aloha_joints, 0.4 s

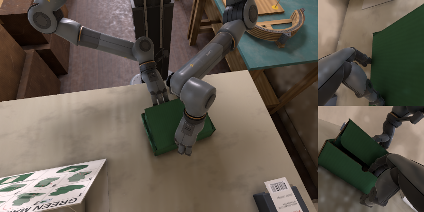R joints 15 47 -78 112 -41 -62 98, 428 -63 870, 37 4 -93, 92 12 38, 61, tips 17 7 124, 27 86 125, 6 84 124, -16 87 121. L joints 43 13 -50 74 30 -78 11, 590 0 898, -17 35 -92, -72 60 36, 93, tips 15 10 123, 28 -98 126, 6 -102 125, -18 -102 121. Torso joints 771. Base. Camera 776 -146 1520, -45 10 -89, 20 98 1
[0.749, 0.219, -0.880, 1.296, 0.516, -1.353, 0.185, 0.97, 0.015, 0.010, 0.123, 0.028, -0.098, 0.126, 0.006, -0.102, 0.125, -0.018, -0.102, 0.121, 0.260, 0.818, -1.365, 1.953, -0.709, -1.088, 1.717, 0.64, 0.017, 0.007, 0.124, 0.027, 0.086, 0.125, 0.006, 0.084, 0.124, -0.016, 0.087, 0.121, 0.771, 0.000, 0.000, 0.000]

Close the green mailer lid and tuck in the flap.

[0.694, 0.245, -0.881, 1.355, 0.459, -1.309, 0.234, 0.82, 0.017, 0.003, 0.125, 0.028, -0.100, 0.125, 0.006, -0.100, 0.125, -0.018, -0.097, 0.121, 0.208, 0.893, -1.365, 2.105, -0.729, -1.140, 1.674, 0.66, 0.017, 0.007, 0.124, 0.027, 0.086, 0.125, 0.006, 0.089, 0.124, -0.016, 0.087, 0.121, 0.771, 0.000, 0.000, 0.000]
